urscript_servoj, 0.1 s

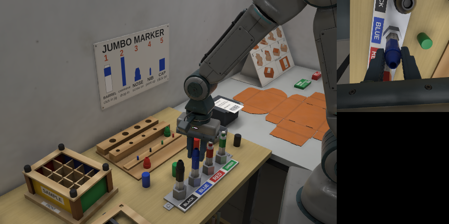R joints 0 14 -3 131 2 35 -93, 423 -16 107, 1 1 -100, 100 -2 1, 24. Torso joints 512. Camera 204 667 652, 36 -79 -49, -91 -41 0
servoj([0.0007, 0.2437, -0.0515, 2.2797, 0.0321, 0.6118, -1.6301])
rq_move(199)
set_torso([0.512])

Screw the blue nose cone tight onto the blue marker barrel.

servoj([-0.0824, 0.2514, -0.1416, 2.2788, 0.0696, 0.6108, -1.1775])
rq_move(204)
